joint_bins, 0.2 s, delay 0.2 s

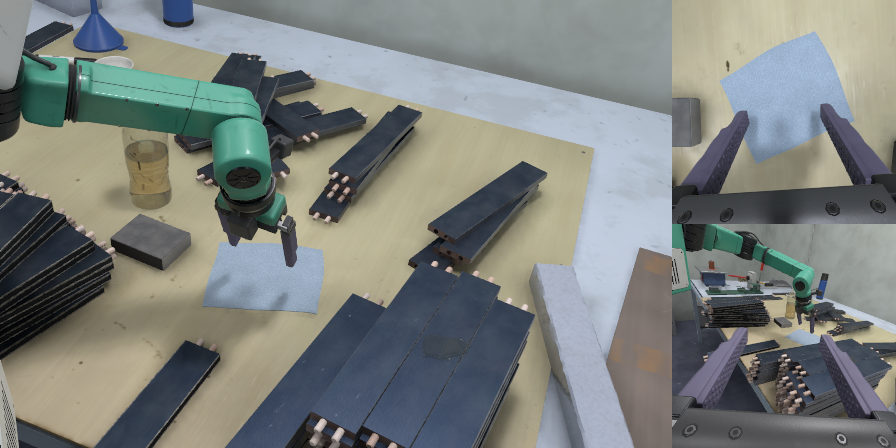R joints 35 60 -45 89 -27 79 -98, 411 -102 292, -16 98 -7, 99 17 4, 80. L joints 72 81 -86 88 -114 66 59, 455 449 77, 23 30 -92, 70 -71 -6, 80. Torso joints 778. Camera 183 -310 755, 36 70 -61, 91 -40 8

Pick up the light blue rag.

128 128 128 128 128 128 128 255 126 121 122 116 129 120 130 255 128
